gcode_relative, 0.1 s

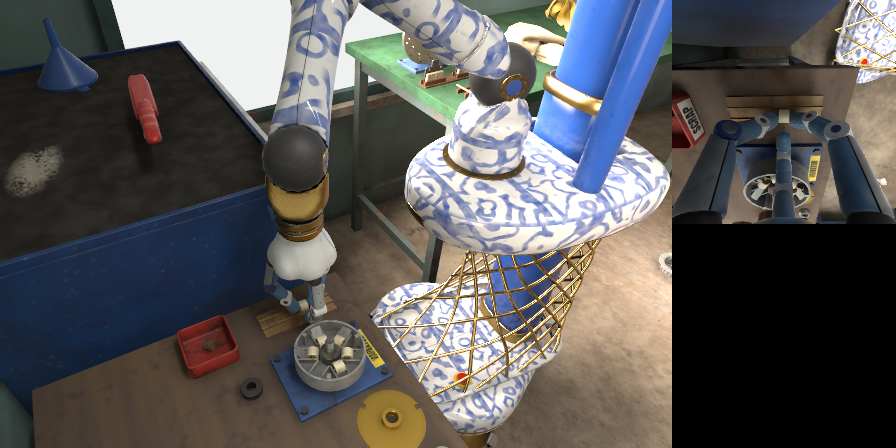R 504 198 827, 0 0 -100, -91 41 0, 17, tips 0 -16 147, 14 8 147, -15 8 147. Camera 634 645 1366, -29 -71 -64, -93 37 0

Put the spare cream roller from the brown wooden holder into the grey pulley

G91 G1 X0.0 Y0.0 Z0.0 A0.0 B0.0 C0.0 S7.0
M100 (thumb) 0.0 1.1 0.0
M100 (index) -1.2 -0.6 0.0
M100 (middle) 1.2 0.3 0.0
